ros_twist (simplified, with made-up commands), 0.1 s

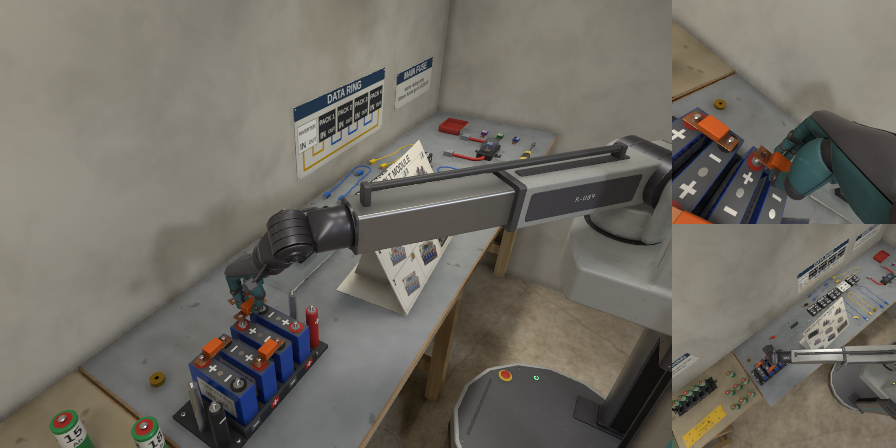R 637 604 150, 1 0 -100, 100 -3 1, 16, tips 15 29 123, 23 61 122, 6 60 123, -8 29 64, -17 31 56. Base. Camera 139 1043 762, 46 -70 -55, -84 -55 0

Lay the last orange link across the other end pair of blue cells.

twist: {linear: {x: -0.001, y: 0.000, z: -0.003}, angular: {x: 0.00, y: 0.00, z: 0.00}}
gripper: {position: 0.001}
thumb: {thumb_x: 0.000, thumb_y: 0.000, thumb_z: 0.000}
index: {index_x: 0.000, index_y: 0.000, index_z: 0.000}
middle: {middle_x: 0.000, middle_y: 0.000, middle_z: 0.000}
ring: {ring_x: 0.000, ring_y: 0.000, ring_z: 0.000}
little: {little_x: 0.000, little_y: 0.000, little_z: 0.000}
cmd_vel: {linear: {x: 0.000, y: 0.000}, angular: {z: 0.00}}
